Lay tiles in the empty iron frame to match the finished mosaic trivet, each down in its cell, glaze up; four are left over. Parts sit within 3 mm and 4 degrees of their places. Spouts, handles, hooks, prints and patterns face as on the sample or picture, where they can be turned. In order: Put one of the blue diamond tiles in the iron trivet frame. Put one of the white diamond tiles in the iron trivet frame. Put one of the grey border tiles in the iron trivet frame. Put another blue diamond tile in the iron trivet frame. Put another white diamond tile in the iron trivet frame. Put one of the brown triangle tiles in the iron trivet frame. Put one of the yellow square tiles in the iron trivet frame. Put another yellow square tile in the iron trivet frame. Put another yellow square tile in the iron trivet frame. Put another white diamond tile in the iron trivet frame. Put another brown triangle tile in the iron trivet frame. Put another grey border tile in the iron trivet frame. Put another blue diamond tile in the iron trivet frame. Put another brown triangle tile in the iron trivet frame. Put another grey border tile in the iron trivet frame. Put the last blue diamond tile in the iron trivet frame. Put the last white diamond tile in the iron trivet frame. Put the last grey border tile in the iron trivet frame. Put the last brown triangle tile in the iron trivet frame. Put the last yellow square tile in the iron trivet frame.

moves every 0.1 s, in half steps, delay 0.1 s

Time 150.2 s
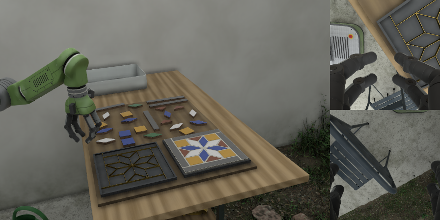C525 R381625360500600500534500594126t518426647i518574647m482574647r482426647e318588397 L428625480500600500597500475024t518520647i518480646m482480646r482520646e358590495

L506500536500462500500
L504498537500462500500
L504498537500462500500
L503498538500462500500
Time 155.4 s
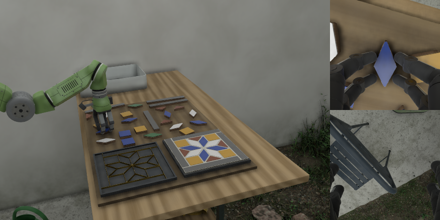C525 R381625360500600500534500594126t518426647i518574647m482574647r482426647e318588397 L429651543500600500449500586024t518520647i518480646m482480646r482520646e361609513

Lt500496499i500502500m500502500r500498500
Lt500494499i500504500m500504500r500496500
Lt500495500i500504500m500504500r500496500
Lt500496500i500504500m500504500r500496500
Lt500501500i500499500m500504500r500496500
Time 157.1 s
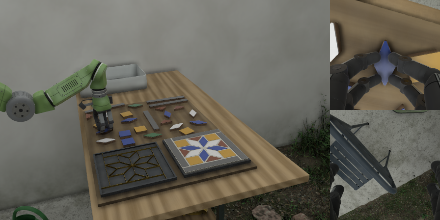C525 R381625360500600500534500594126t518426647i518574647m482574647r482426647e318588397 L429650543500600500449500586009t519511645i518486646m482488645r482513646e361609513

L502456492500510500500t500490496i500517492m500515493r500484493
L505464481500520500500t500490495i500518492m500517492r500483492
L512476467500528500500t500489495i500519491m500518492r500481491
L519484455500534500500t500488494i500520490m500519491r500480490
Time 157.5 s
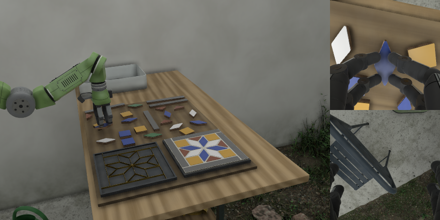C525 R381625360500600500534500594126t518426647i518574647m482574647r482426647e318588397 L430642540500600500458500591009t519511645i518486646m482488645r482513646e363605513

L521492450500538500500t500487494i500522489m500520490r500479490
L521496450500540500500t499486493i500523488m500521489r500478488
L521498450499538498500
L522496449499538498500
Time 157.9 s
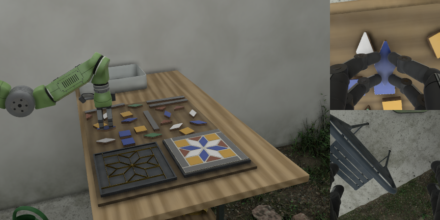C525 R381625360500600500534500594126t518426647i518574647m482574647r482426647e318588397 L435641530499600500484500599009t519511645i518486646m482488645r482513646e365603510

L521498450500538500500t499485492i500524487m500523488r500476487
L521498450500538500500t499483491i500527485m500526486r500473485
L521498450499538498500t499482490i500528484m500527485r500472484
L521498450499538498500t499481490i500530483m500528484r500471483
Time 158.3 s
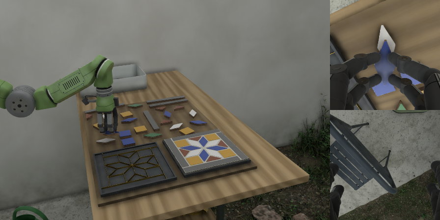C525 R381625360500600500534500594126t518426647i518574647m482574647r482426647e318588397 L440641519499600500513500599009t519511645i518486646m482488645r482513646e368602507

L522498449499538498500t499485492i500524487m500523488r500476487
L522498449500540500500t499486493i500523488m500522489r500477488
L521498450500538500500
L521498450499538498500
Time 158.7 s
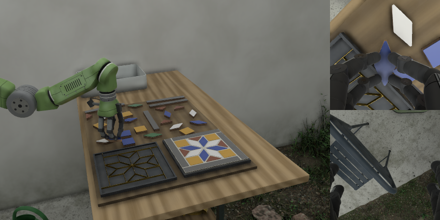C525 R381625360500600500534500594126t518426647i518574647m482574647r482426647e318588397 L445641508499600500541500591009t519511645i518486646m482488645r482513646e371600503

L521498450499538498500
L520498448499538498500
L521496450499538498500
L521498450500538500500
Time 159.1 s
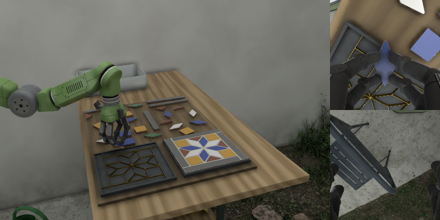C525 R381625360500600500534500594126t518426647i518574647m482574647r482426647e318588397 L450641497500600500565500576009t519511645i518486646m482488645r482513646e375598500

L522498451500538500500
L521498450499538498500
L521496450499538498500t499484492i500526486m500525487r500474486
L519498451500538500500t499485492i500524487m500523488r500476487
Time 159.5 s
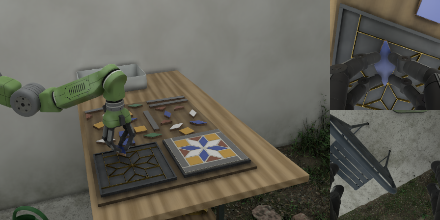C525 R381625360500600500534500594126t518426647i518574647m482574647r482426647e318588397 L456641485500600500585500552009t519511645i518486646m482488645r482513646e381595494

L521498450499538498500
L521498450499538498500
L521500450499538498500i500525487
L522502451499538498500t499482491i500528485m500527486r500472485
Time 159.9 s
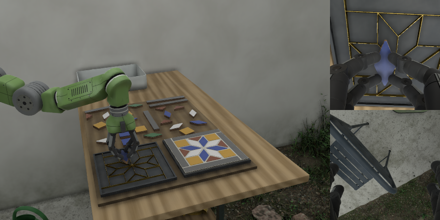C525 R381625360500600500534500594126t518426647i518574647m482574647r482426647e318588397 L460641475499600500596500529009t519511645i518486646m482488645r482513646e385593491

L519506455499538498500t499480489i500531482m500530483r500469482
L515508460500538500500t499479488i500533480m500531481r500468480
L510508470500530500500i500532481r500468481
L507504481499522498500t499479489m500531482
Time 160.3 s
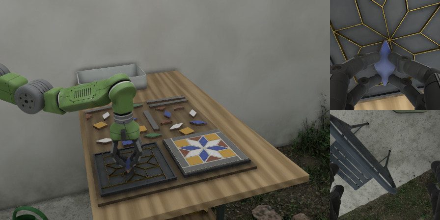C525 R381625360500600500534500594126t518426647i518574647m482574647r482426647e318588397 L465643465499600500600501499009t519511645i518486646m482488645r482513646e391589485

L503500493499512498500t499482490i500529484m500528484r500472484
L497498499t499486493i500523488m500521489r500478488
Li500523489r500478489
hold
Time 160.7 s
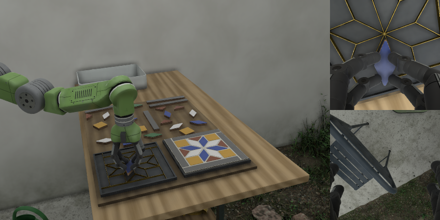C525 R381625360500600500534500594126t518426647i518574647m482574647r482426647e318588397 L465644464500600500600500494009t519511645i518486646m482488645r482513646e391589485

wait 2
L496504498
L494512494500502500500
L494518494
L496518498
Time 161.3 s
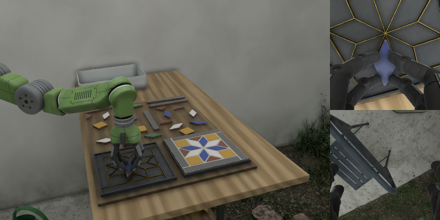C525 R381625360500600500534500594126t518426647i518574647m482574647r482426647e318588397 L465645463500600500600500494009t519511645i518486646m482488645r482513646e391589484

L497514499
L498508501
L498504501
Lt499484492i500526486m500524487r500475487
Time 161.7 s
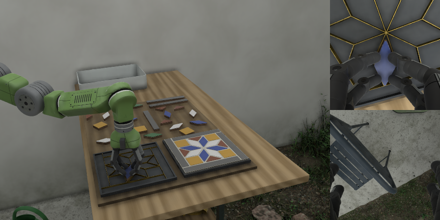C525 R381625360500600500534500594126t518426647i518574647m482574647r482426647e318588397 L464648463500600500600500493009t519511645i518486646m482488645r482513646e391590484

Lt499486493i500524488m500523488r500477488
Lt499484492i500526487m500524487r500475487
Lt499483491i500527485m500526486r500474485e497484499
Lt499489494i500520490m500518490r500481490
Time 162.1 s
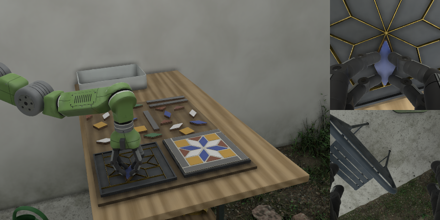C525 R381625360500600500534500594126t518426647i518574647m482574647r482426647e318588397 L464648463500600500600500493009t519511645i518486646m482488646r482513646e391590484

Lt499500499i500505497m500504497r500495497
Lt499508502i500495501m500493501r500506501
Lt499510502i500493501m500491502r500508501
Lt500510502i500492501m500491502r500509501
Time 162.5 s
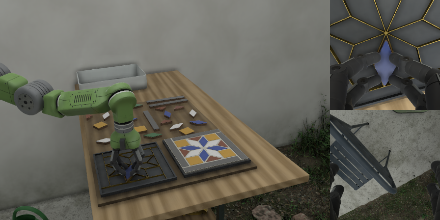C525 R381625360500600500534500594126t518426647i518574647m482574647r482426647e318588397 L464649463500600500600500493014t518515646i518485646m482485645r482515646e390590484

Li500496501m500496501r500504501
Lt500501500i500499500m500499500
Lt500499500
Lt500498500r500499500
hold
L498492501
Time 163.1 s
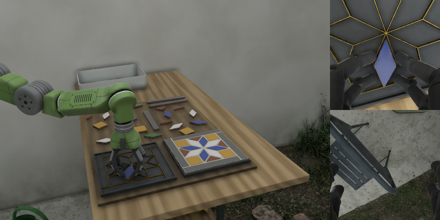C525 R381625360500600500534500594126t518426647i518574647m482574647r482426647e318588397 L464649463500600500600500493025t518521647i518480647m482479647r482521647e390590484

Re503502498 L498484504e500488500
L492476517
L484474538
L472480569
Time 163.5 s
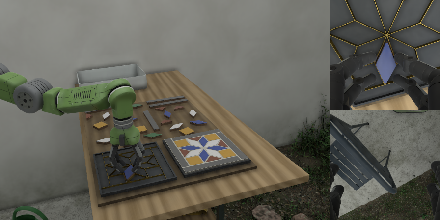C525 R381625360500600500534500594126t518426647i518574647m482574647r482426647e318588397 L464645465500600500600500493025t518520647i518480647m482479647r482520647e390588485

L464484595
L462492606
L463496607500498500500
L463500607
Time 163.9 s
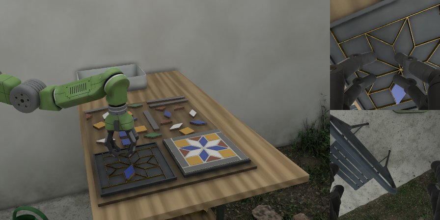C525 R381625360500600500534500594126t518426647i518574647m482574647r482426647e318588397 L457643485500600500600500493025t518520647i518480647m482479647r482520647e382592493

L462500606
L462500606
L462500606
L462500606503498501500
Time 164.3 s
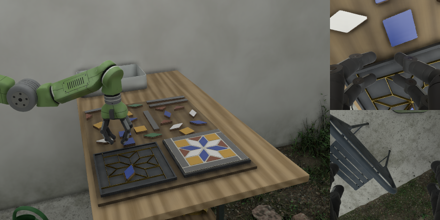C525 R381625360500600500534500594126t518426647i518574647m482574647r482426647e318588397 L449643507501600499600499494025t518520647i518480647m482479647r482520647e374594502

L462498606
L462498606
L462498606501498502500
L463500603
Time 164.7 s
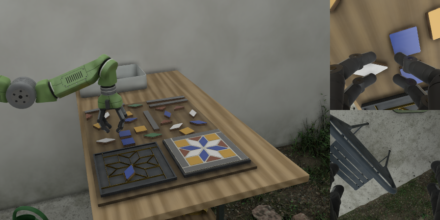C525 R381625360500600500534500594126t518426647i518574647m482574647r482426647e318588397 L441643530500600500600500495025t518520647i518480647m482479647r482520647e368594509

L464498605
L462498606
L461500604502498499500
L461502604
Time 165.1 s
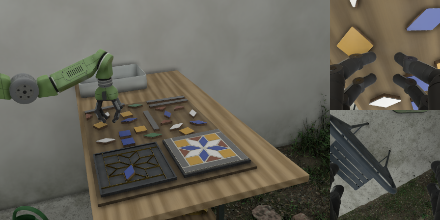C525 R381625360500600500534500594126t518426647i518574647m482574647r482426647e318588397 L433643553500600500600500496025t518520647i518480647m482479647r482520647e366593517

L463506603
L466510596
L470514584
L477512561503498501500
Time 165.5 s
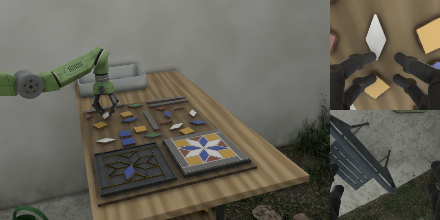C525 R381625360500600500534500594126t518426647i518574647m482574647r482426647e318588397 L426645574500600499600500497025t518520647i518480647m482479647r482520647e366592525

L484508538
L491504515
L497500502
L497498499500500500500
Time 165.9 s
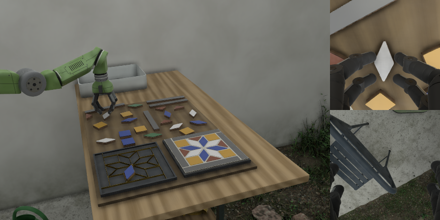C525 R381625360500600500534500594126t518426647i518574647m482574647r482426647e318588397 L424647582500600500600500498025t518520647i518480647m482479647r482520647e367592530

hold
hold
L497504495
L496510493
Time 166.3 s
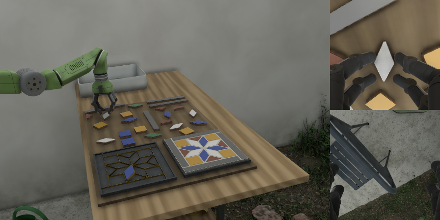C525 R381625360500600500534500594126t518426647i518574647m482574647r482426647e318588397 L423647581500600500600500498025t518520647i518480647m482479647r482520647e367592530

L496514493
L497514495e498518497
L498512497e499518498
L497508499e500510500
